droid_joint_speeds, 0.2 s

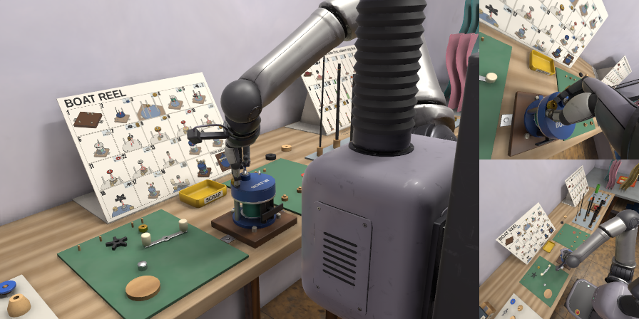R joints 156 27 44 132 -82 -72 122, 397 -95 110, 0 0 -100, 78 -63 0, 7, tips 12 25 105, 13 53 106, 5 37 62, -8 34 56. Torso joints 598. Base. Camera -158 409 429, 69 -64 -35, -69 -72 -5

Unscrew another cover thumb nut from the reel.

[0.06, 0.69, -0.08, 0.34, -0.66, 0.46, -1.09, 1.00, 0.002, 0.010, -0.006, 0.001, -0.012, -0.006, 0.000, 0.000, 0.000, 0.000, 0.000, 0.000, 0.000, 0.000, 0.000, 0.00]
